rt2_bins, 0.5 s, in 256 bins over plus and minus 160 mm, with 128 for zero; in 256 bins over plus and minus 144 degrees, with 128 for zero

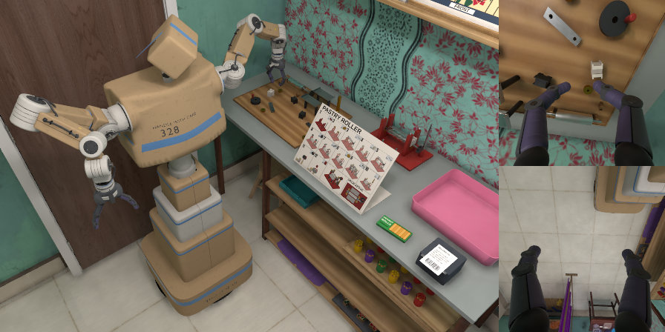R 273 -383 229, 0 0 -100, 0 100 0, 126, tips 0 -74 146, 0 74 147. L -188 702 111, 1 0 -100, -96 -27 -1, 35, tips 0 26 146, 0 -25 146. Base. Camera 1297 -541 1345, -59 42 -69, 59 81 -2

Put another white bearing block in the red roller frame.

0 128 128 128 128 128 128 0 128 128 128 128 128 128 106 121 105 128 128 129 184 128 128 128 128 128 128 128 128 128
